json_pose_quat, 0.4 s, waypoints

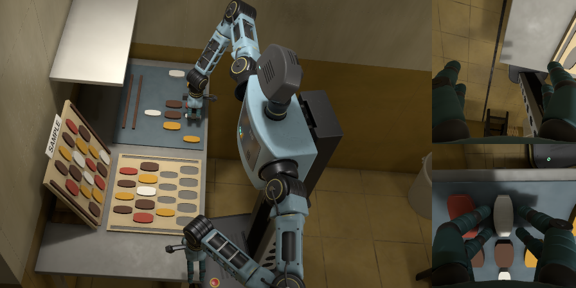R 187 -436 35, 0 0 -100, 22 98 0, 34, tips 19 -25 131, 19 25 131, -19 25 131, -19 -25 131. L 322 271 171, 0 0 -100, 0 -100 0, 112, tips 19 66 131, 19 -66 131, -19 -66 131, -19 66 131. Base. Camera 524 830 1628, -20 -55 -81, -97 20 11
{"right": {"position": [0.187, -0.436, 0.035], "rotation": [0.001, -0.109, -0.994, 0.001], "gripper": 0.034, "thumb": [0.019, -0.025, 0.131], "index": [0.019, 0.025, 0.131], "middle": [-0.019, 0.025, 0.131], "ring": [-0.019, -0.025, 0.131]}, "left": {"position": [0.322, 0.271, 0.171], "rotation": [0.000, 1.000, 0.000, 0.002], "gripper": 0.112, "thumb": [0.019, 0.066, 0.131], "index": [0.019, -0.066, 0.131], "middle": [-0.019, -0.066, 0.131], "ring": [-0.019, 0.066, 0.131]}, "base": [0.000, 0.000, 0.000]}

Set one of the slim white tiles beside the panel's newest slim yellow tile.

{"right": {"position": [0.188, -0.437, 0.026], "rotation": [0.002, -0.106, -0.994, -0.001]}, "left": {"rotation": [0.000, 1.000, 0.000, 0.000]}, "base": [-0.001, -0.001, -0.001]}
